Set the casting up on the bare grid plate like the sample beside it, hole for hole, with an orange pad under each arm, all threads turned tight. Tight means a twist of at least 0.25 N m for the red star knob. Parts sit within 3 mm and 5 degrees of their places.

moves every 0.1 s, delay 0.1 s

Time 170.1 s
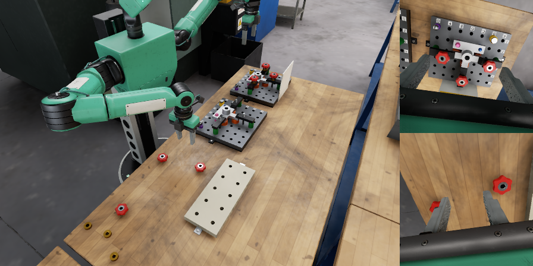C542 R481677433500600500584500446052e392611403 L563636580498600500551501586110e527595665

R467500457e457510497
R467500457
R468499457
R468499457500500500500
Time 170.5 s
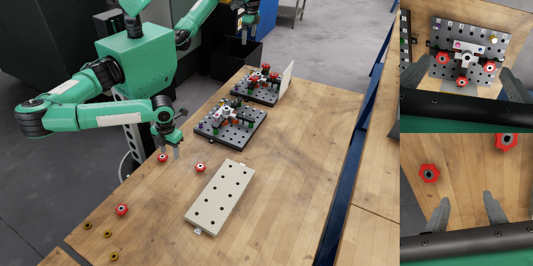C542 R467678415500600500584500446052e373616403 L563636580498600500551501586110e527595665

R468500457
R468500457e470508505
R467499457e472506506
R467499457
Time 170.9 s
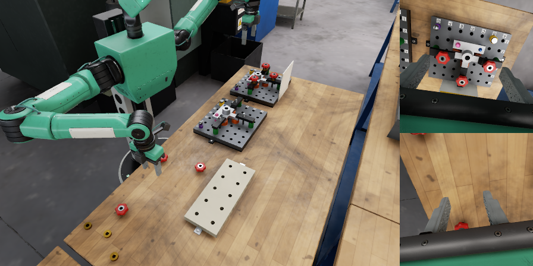C542 R452678396500600501584501446052e358621405 L563636580499600500551501586110e527595665

R468501458
R468503458
R468506457
R469508458
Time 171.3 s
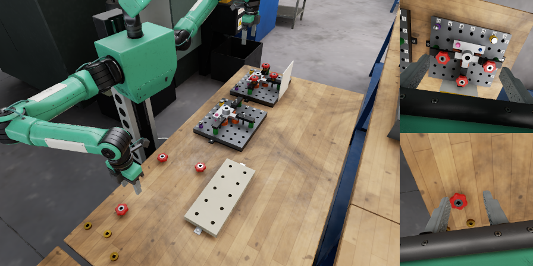C542 R437679377500600501584501446052e349626408 L563636580499600500551501586110e527595665

R470513459e491506503
R471520461e494504502
R476528468
R482533476
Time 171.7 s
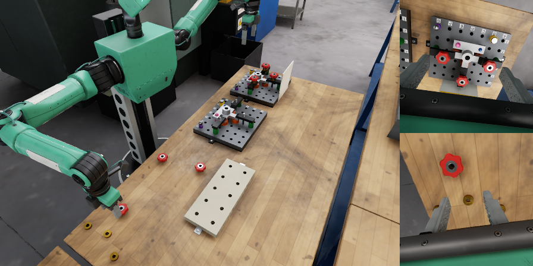C542 R424687360499600501584501446052e345628409 L563636580499600500551501586110e527595665

R489532486
R495524494
R498512499
R500502501
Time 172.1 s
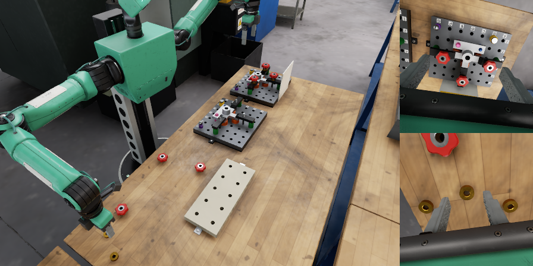C542 R419699354499600501584501446052e346631409 L563636580499600500551501586110e527595665

hold
hold
hold
hold
R500499502
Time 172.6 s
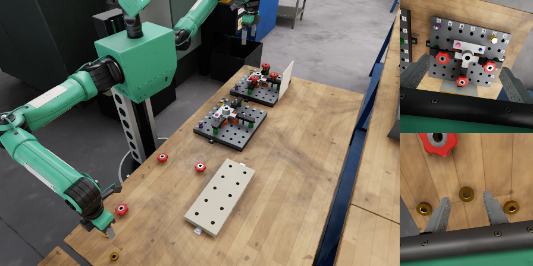C542 R420699354499600500584501446052e346631409 L563636580499600500551501586110e527595665

hold
hold
R500499501
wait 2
R499504501
R499510500500501500487
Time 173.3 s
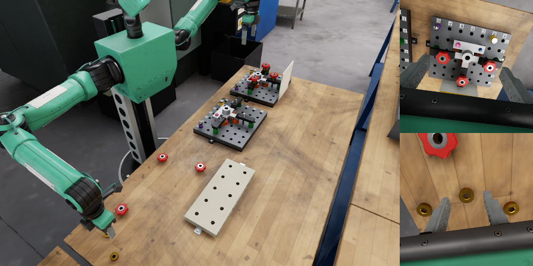C542 R420700355499600500584501446052e346631409 L563636580499600500551501586110e527595665

R499509500
R500504501
R500502501
R499503501
